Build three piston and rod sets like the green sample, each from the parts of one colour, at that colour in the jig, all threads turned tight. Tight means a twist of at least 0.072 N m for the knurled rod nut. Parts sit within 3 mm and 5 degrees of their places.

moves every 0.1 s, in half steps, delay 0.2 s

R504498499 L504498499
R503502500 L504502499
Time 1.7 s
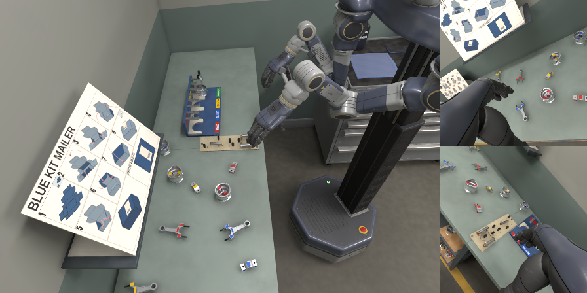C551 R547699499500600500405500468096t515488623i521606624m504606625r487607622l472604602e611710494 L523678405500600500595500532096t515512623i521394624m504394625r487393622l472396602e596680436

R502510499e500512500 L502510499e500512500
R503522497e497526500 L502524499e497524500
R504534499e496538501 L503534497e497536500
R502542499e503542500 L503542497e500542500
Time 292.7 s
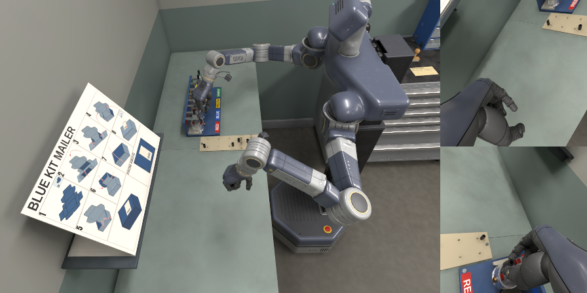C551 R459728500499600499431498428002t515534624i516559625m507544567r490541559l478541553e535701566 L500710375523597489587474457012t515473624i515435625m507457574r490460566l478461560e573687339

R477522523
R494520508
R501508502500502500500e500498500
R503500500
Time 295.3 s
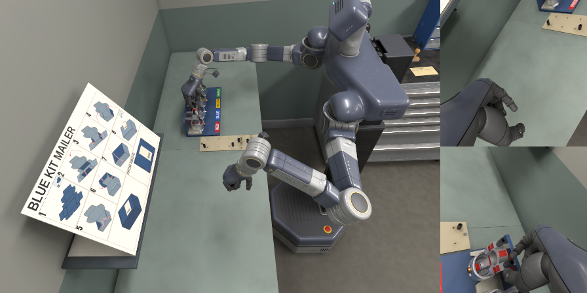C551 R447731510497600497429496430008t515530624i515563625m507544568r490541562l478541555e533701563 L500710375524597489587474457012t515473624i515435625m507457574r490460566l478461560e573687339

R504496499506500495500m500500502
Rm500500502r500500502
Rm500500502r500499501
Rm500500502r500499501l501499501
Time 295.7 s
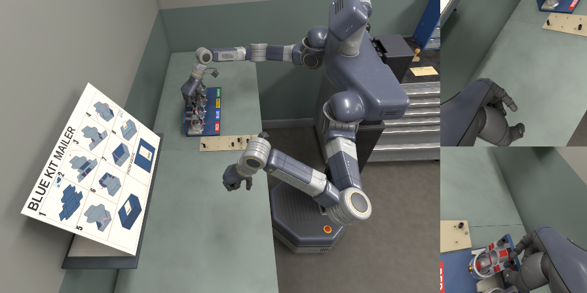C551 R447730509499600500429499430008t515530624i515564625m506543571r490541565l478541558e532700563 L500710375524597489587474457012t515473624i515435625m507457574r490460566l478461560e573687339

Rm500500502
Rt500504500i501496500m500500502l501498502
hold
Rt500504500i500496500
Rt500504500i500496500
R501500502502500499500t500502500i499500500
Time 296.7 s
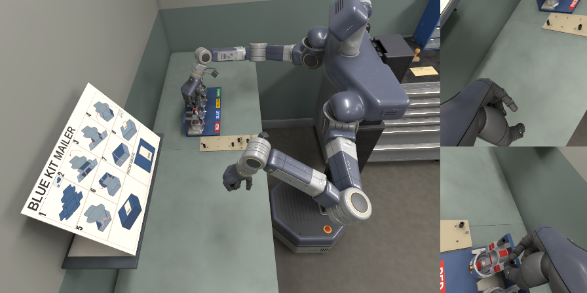C551 R447730509500600500429500430002t515534624i516560626m507543574r490540566l479539559e531699562 L500710375523597489587474457012t515473624i515435625m507457574r490460566l478461560e573687339

Ri501493498m500500497r500500497l500500497
Rm500500497
Rm500500497r500500497
Rt501507498m500500497r500501497l500501498
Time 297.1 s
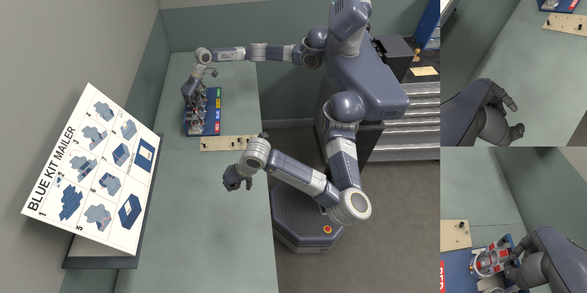C551 R447730509500600500429500430001t515535624i516559626m507544570r490540562l479539556e531699562 L500710375524597489587474457012t515473624i515435625m507457574r490460566l478461560e573687339

hold
Rm500500497
hold
Rm500501498r500501499l500501499
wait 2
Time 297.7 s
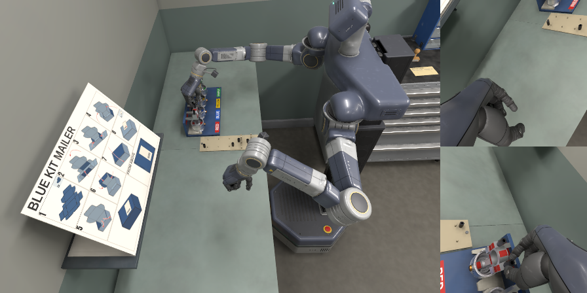C551 R447730509500600500429500430001t515535624i516559626m507544565r490541559l479540553e531699562 L500710375524597489587474457012t515473624i515435625m507457574r490460566l478461560e573687339

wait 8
Rt501506498i501494498m500500501r500500501l500500501
Rt500498500i500502500m500500502r500500502
Rt499495500i500505500m500500503l500499502
Rt496496500i503504500r500499502
Rt492499500i508501500m500500502r500499502l501499502
R503500500t489504500i510497500m500500502r500500502
Rt491506500i509495500r500500502l500500502
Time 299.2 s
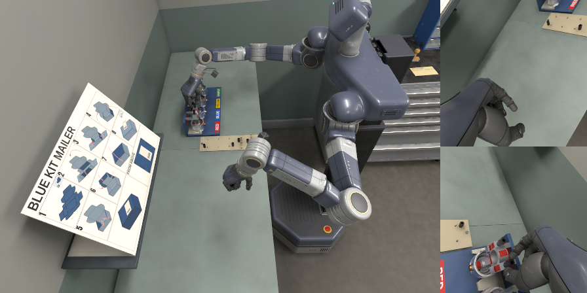C551 R447730509500600500428501430007t514531624i516562625m507545567r490541560l478540554e531699562 L500710375524597489587474457012t515473624i515435625m507457574r490460566l478461560e573687339

Rt497507500i504494500m500500502r500500502
Rt503508500i498492499l500500501
Rt507509499i495490498
Rt508506499i496493498m500500501r500500501l501500501
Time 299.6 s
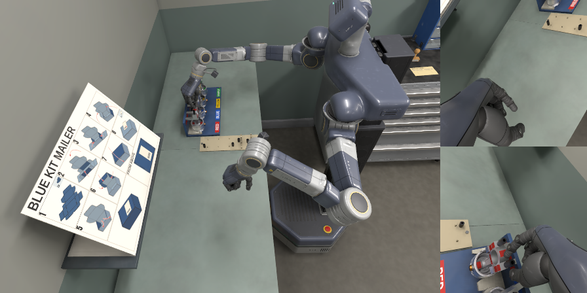C551 R447731509500600500428500430001t503536624i528558626m507545569r491541562l478540556e531699562 L500710375524597489587474457012t515473624i515435625m507457574r490460566l478461560e573687339

Rt507504499i497495498
Rt507504499i497496498
Rt507505499i496496498
Rt508505498i496495498
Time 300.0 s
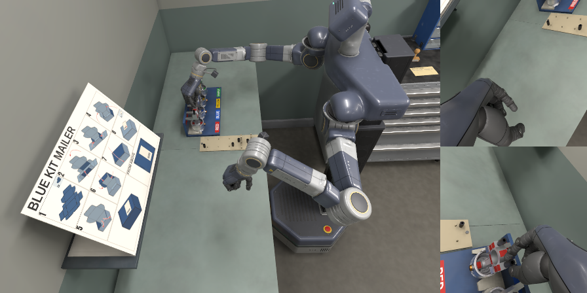C551 R447731509500600500429500430000t507539624i524554626m507545571r491541564l479540557e531699562 L500710375524597489587474457012t515473624i515435625m507457574r490460566l478461560e573687339

Rt508506498i496495498
Rt509507497i497494497
Ri497493497
Rt507508497m500500501
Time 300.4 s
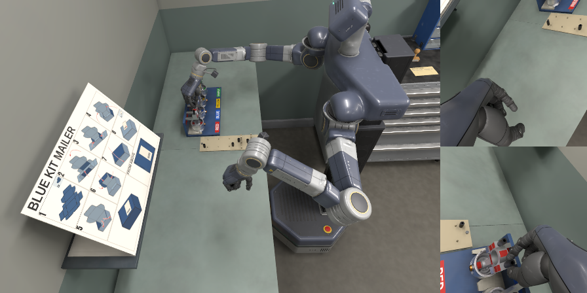C551 R447731509500600500429500430000t510536624i520557626m507545571r491541564l479540557e531699562 L500710375524597489587474457012t515473624i515435625m507457574r490460566l478461560e573687339

Rt503500500i498501500
Rt502497500i499503500
Rt501496500i499505500
Rt500497500i501504500
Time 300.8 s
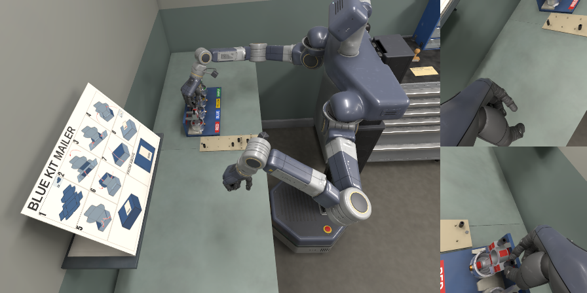C551 R447731509500600500429500430002t515534624i516558626m507545571r491541564l479540557e531699562 L500710375524597489587474457012t515473624i515435625m507457574r490460566l478461560e573687339

Rt494499500i505502500
Rt490502500i510498500r500500501
Rt488505500i511495500
Rt493507500i507494500
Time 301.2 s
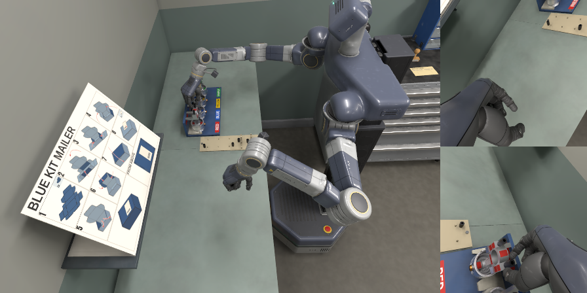C551 R447731509500600500429500430008t514531624i517563626m507545572r491541564l479540557e531699562 L500710375524597489587474457012t515473624i515435625m507457574r490460566l478461560e573687339

Rt500508499i501493499
Rt506509499i496491498
Rt508508499i495491498
Rt507504500i496495499
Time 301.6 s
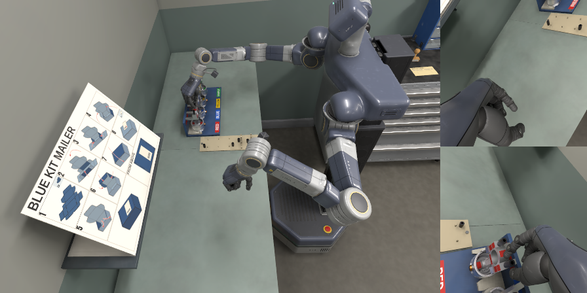C551 R447731509500600500429500430000t504537624i527557626m507545572r491541565l479540557e531699562 L500710375524597489587474457012t515473624i515435625m507457574r490460566l478461560e573687339

Rt507504499
Rt507504499i497496498
Rt508505498i497495497
Rt508505498i496495497
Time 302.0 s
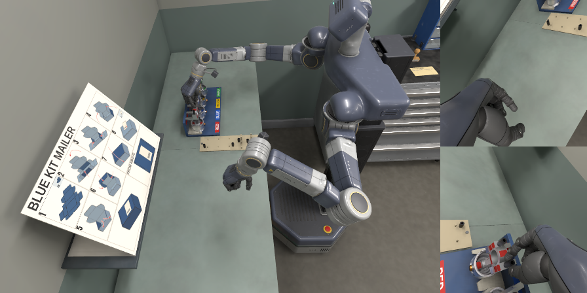C551 R447730509500600500429500430000t507538625i523555626m507545572r491541565l479540557e531699562 L500710375524597489587474457012t515473624i515435625m507457574r490460566l478461560e573687339

Rt509506498i496494498
Rt509507498i496494498
hold
hold
